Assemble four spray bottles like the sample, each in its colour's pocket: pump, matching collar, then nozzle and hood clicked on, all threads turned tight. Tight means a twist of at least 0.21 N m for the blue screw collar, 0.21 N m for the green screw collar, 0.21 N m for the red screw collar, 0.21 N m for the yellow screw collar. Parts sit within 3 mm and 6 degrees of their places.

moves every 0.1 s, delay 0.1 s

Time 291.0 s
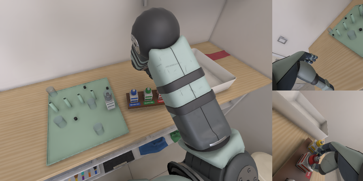C549 R531629361500600501600500499019t505523603i521553605m505556605r492534551e505531307 L373602269501600500553499416081t513510603i518411604m503411605r489410602e436511233 E467548

R500502497499512501500
R500501498
Rt515527490i497486495m498486494r500501498
Rt516527489
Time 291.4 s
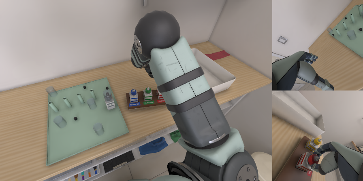C549 R531629361500600500599500485019t505523603i521554605m507555605r492534549e507533310 L373602269501600500554499416081t513510603i518411604m503411605r489410602e435511233 E467548

hold
Rt513521493i497489496m499490496
Rt504507499i498495499m500497499
R501500500t499499500i499499500m501501500r500500501
R501500500500501500500t499499500i499500500m501502500
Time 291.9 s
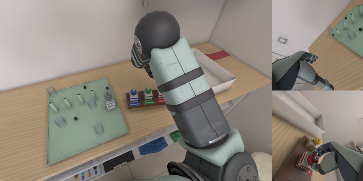C549 R531629361500600500599500485019t507523603i522555606m504554605r492535547e507533310 L373602269501600500554499416081t513510603i518411604m503411605r489410602e436511233 E467548

Rt500499500
Rt500499500i500500499m500501500
R500500499500498500500t501497500i500502499m500503500
R500499499500488500500t503493500i499507499m500508500r500499502
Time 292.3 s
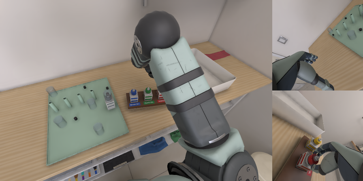C549 R532629361500600500599500484023t505521604i522556606m505556605r492535548e507533310 L373602269501600500553499416081t513510603i518411604m503411605r489410602e435511233 E467548

R500499499500477500500t505493501i499509500m500508500r500499504
R501499498501470500500t505496501i498506500m500504500r500499505
R501499498501466500500t504499500i499502500r500500504
R501498499500468500500t503501500i499499500r500500503
